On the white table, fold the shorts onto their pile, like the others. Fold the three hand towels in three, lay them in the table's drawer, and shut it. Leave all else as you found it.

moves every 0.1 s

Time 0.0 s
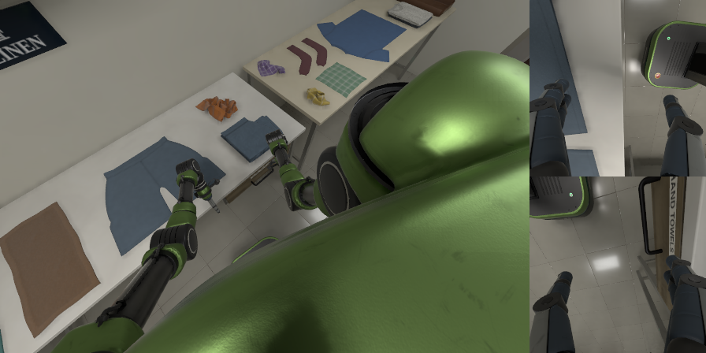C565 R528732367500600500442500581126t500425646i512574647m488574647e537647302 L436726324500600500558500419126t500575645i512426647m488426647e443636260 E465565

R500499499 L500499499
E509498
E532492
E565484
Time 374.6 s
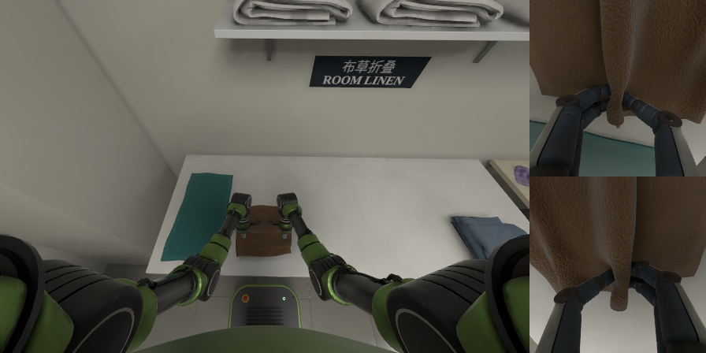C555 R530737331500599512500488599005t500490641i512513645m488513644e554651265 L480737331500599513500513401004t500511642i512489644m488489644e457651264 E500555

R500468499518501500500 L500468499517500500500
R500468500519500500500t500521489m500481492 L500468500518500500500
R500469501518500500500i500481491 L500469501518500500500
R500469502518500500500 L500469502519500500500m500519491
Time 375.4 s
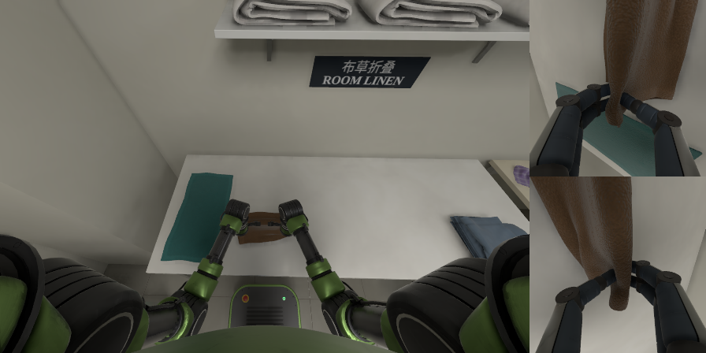C555 R530717334500587549500451587005t500492641i512514646m488514646e561654243 L480717334500587549500549413004t500510641i512488645m488489645e451654242 E500555

R501459501516501500500 L500459501516500500500
R500458501516500500500 L500458501516500500500
R500458500514500500500 L500458500514500500500
R500458499512500500500 L500458499512500500500
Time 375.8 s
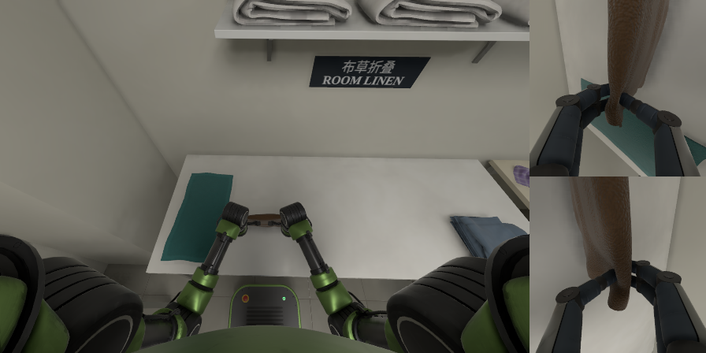C555 R530704335500579562501438579004t500493641i512514646m488514646e564654235 L480704335500578562500562422003t500509641i512488645m488488645e448654235 E500555

R500460499511500500500 L500460498511500500500
R500465498509500500500 L500465498509500500500i500520490
R500471499507500500500 L500472498507500500500
R501478499506500500500 L500478499505500500500
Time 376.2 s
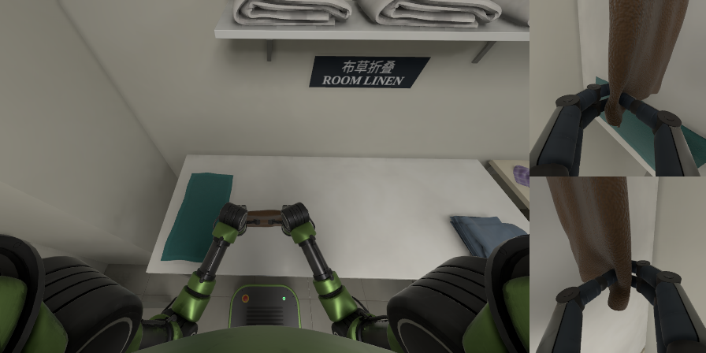C555 R530693335500573569501431573004t500493641i512514646m488514646e566654232 L480693335500572569500569428003t500509641i512488645m488488645e446654231 E500555

R501486499m500478489 L500486499
L500493499502500500500
L500497499
hold
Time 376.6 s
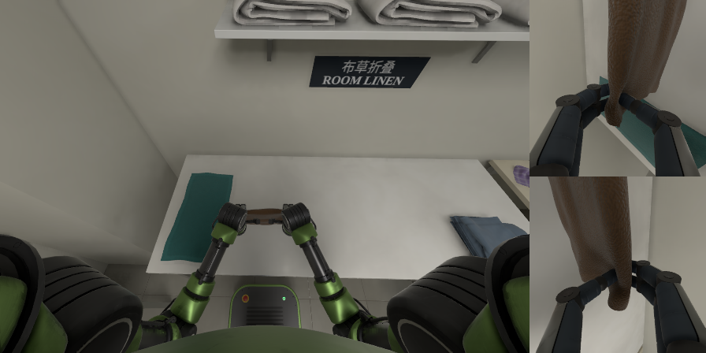C555 R530690335500571571501429571004t500493641i512514646m488514646e566654231 L480690335500571570500570429003t500509641i512488645m488488645e445654230 E500555

hold
hold
hold
hold
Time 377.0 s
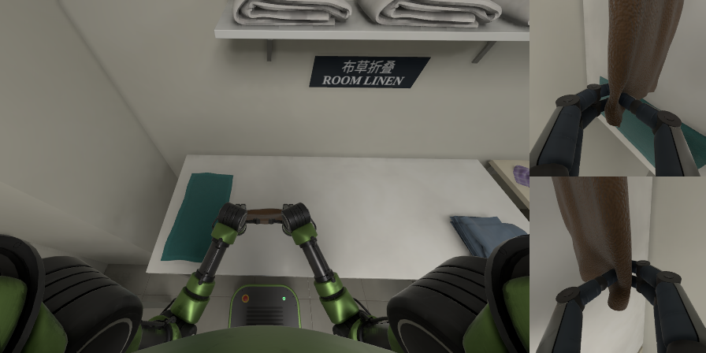C555 R530690335500571571501429571004t500493641i512514646m488514646e566654231 L480690335500571571500571429003t500509641i512488645m488488645e445653230 E500555

hold
hold
hold
hold
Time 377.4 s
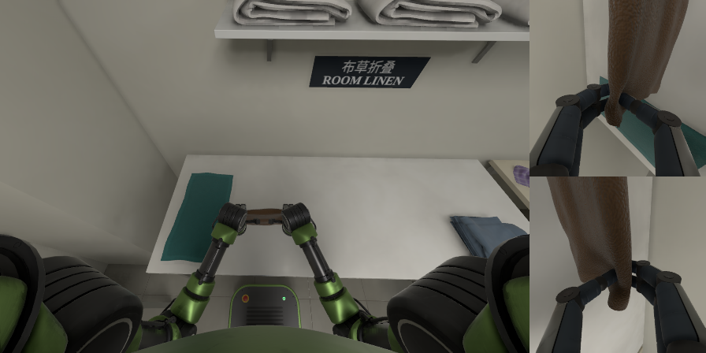C555 R530690335500571571501429571004t500493641i512514646m488514646e566654231 L480690335500571571500571429003t500509641i512488645m488488645e445653230 E500555

hold
hold
hold
hold
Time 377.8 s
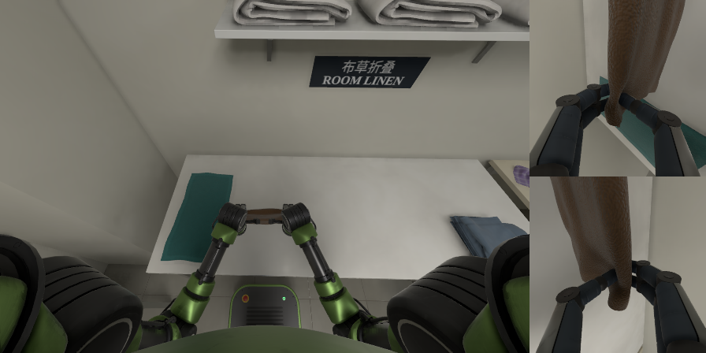C555 R530690335500571571501429571004t500493641i512514646m488514646e566654231 L480690335500571571500571429003t500509641i512488645m488488645e445653230 E500555

hold
hold
hold
hold
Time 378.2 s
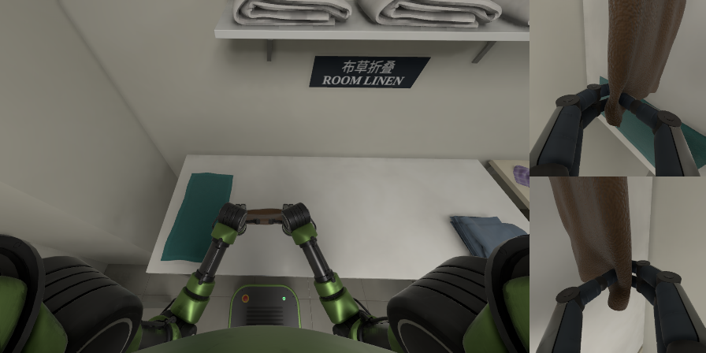C555 R530690335500571571501429571004t500493641i512514646m488514646e566654231 L480690335500571571500571429003t500509641i512488645m488488645e445653230 E500555

hold
hold
hold
hold
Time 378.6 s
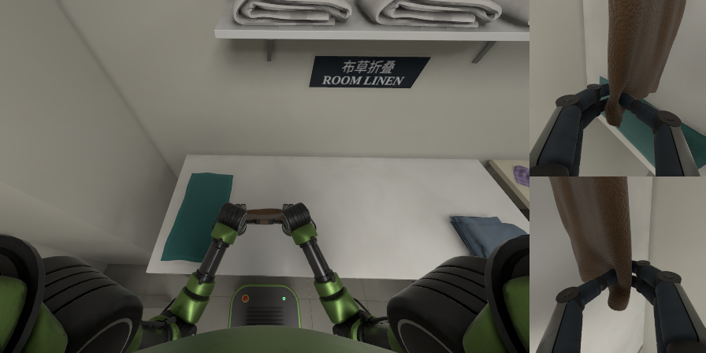C555 R530690335500571571501429571004t500493641i512514646m488514646e566654231 L480690335500571571500571429003t500509641i512488645m488488645e445653230 E500555

hold
hold
B499498500
B498494500
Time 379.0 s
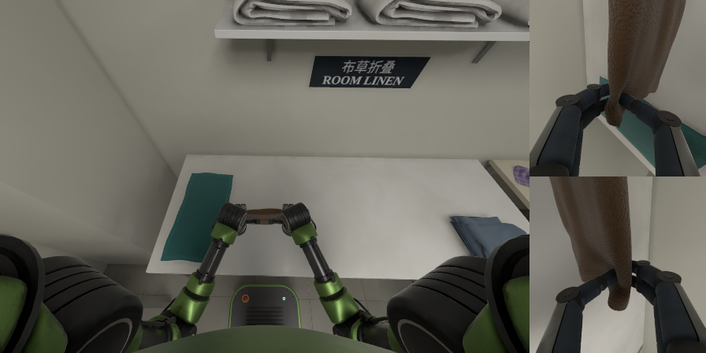C555 R530690335500571571501429571004t500493641i512514646m488514646e566653231 L480691335500571570500570429003t500509641i512488645m488488645e445653230 E500555

B497490500
B496486500
B494481500
B492477500
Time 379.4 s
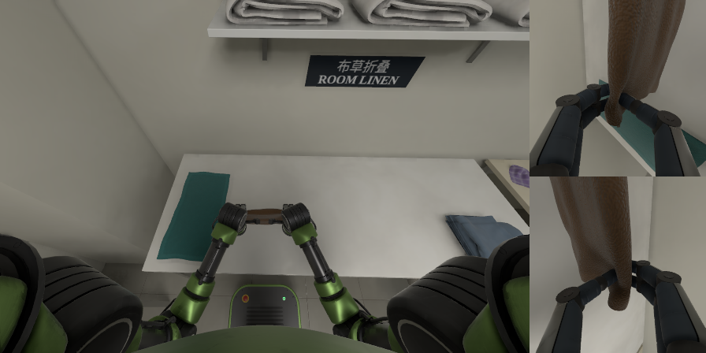C555 R531690334500571571500429571004t500493641i512514646m488514646e566653231 L480691335500571571500571429003t500509641i512488645m488488645e445653230 E500555

B491473500
B490469500
B489465500
R501500499 B488462499
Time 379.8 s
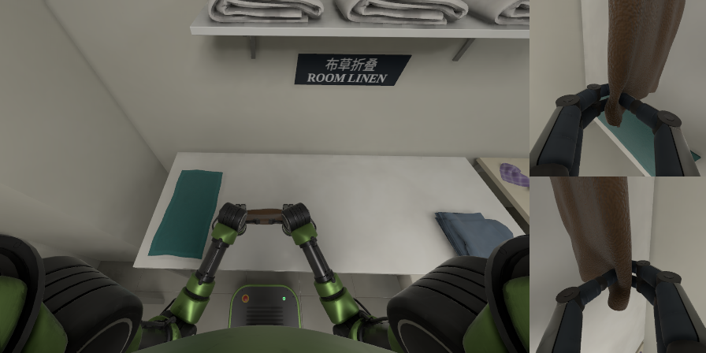C555 R530690335500571571501429571004t500493641i512514646m488514646e565653231 L480690335500571571500571429003t500509641i512488645m488488645e444653231 E500555

B487458499
B486455500
B484451500
B483448500
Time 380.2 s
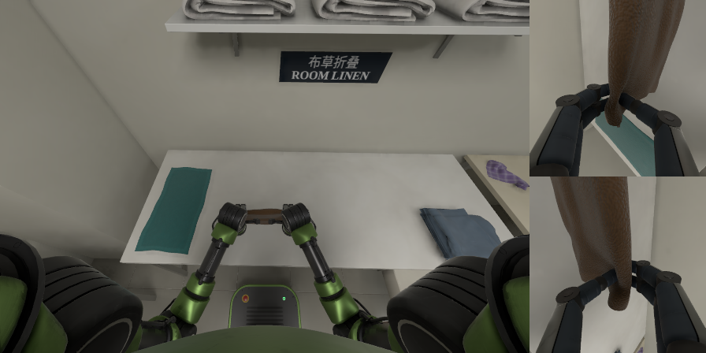C555 R530691334500571571501429571004t500493641i512514646m488514646e564653231 L480691335500571570500570429003t500509641i512488645m488488645e443653231 E500555

B482445499
B482442500
B481440499
B480437500
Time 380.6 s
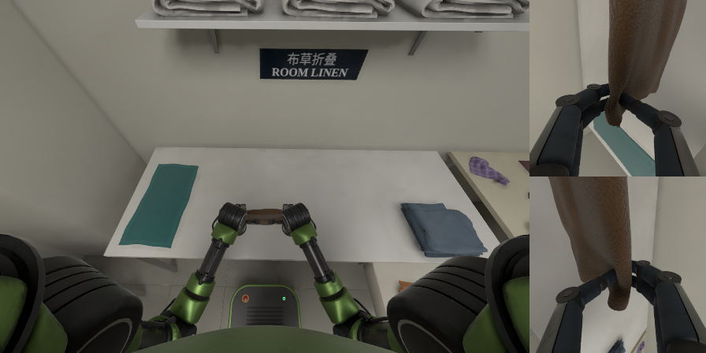C555 R530691335500571571501429571004t500493641i512514646m488514646e563653232 L480690335500571571500571429003t500509641i512488645m488488645e442653231 E500555

B479435499
B478432500
B478431499
B477430500
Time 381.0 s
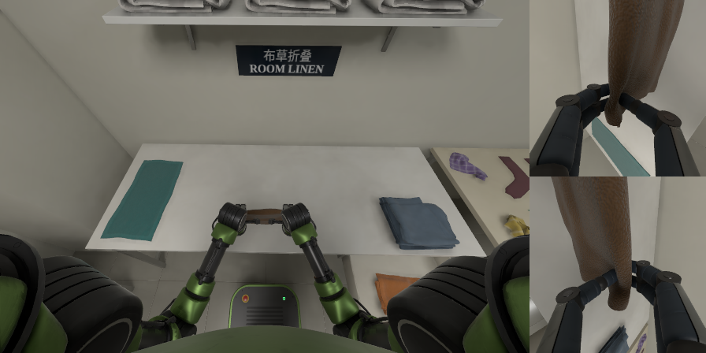C555 R530690335500571571501429571004t500493641i512514646m488514646e563653232 L480690335500571571500571429003t500509641i512488645m488488645e442653231 E500555

B477428499
B476427500
B476426499
B476425500
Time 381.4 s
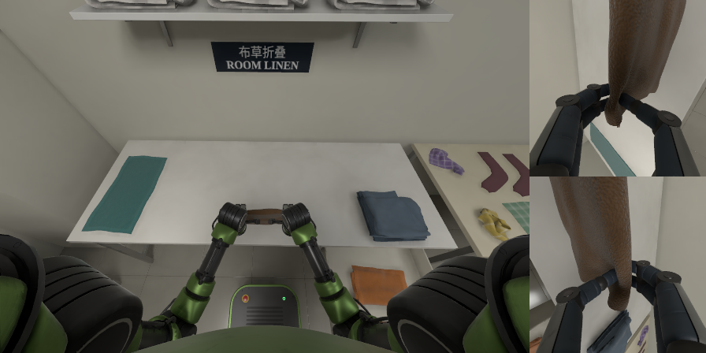C555 R530691335500571571501429571004t500493641i512514646m488514646e562654232 L480691335500571571500571429003t500509641i512488645m488488645e441653231 E500555

B476424499
B476425500
B476425499
B476425500
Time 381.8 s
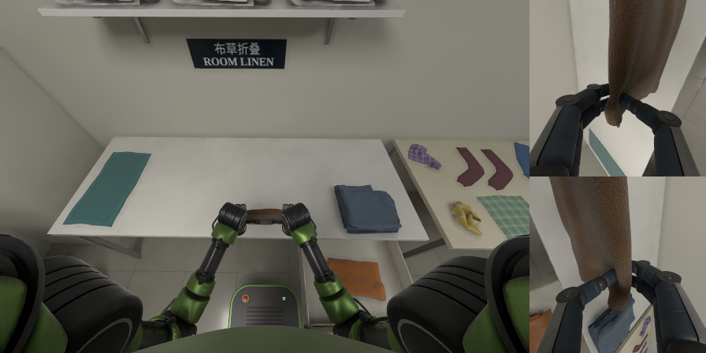C555 R530691335500571571501429571004t500493641i512514646m488514646e562654232 L480690335500571571500571429003t500509641i512488645m488488645e441653231 E500555

B476426499
B476427500
B477427499
B477428500
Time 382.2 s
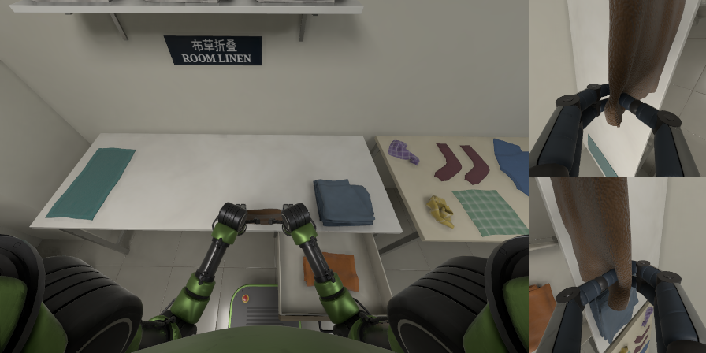C555 R530690335500571571501429571004t500493641i512514646m488514646e563654232 L480690335500571571500571429003t500509641i512488645m488488645e442654231 E500555

B478430499
B478432500
B479434499
B479437500
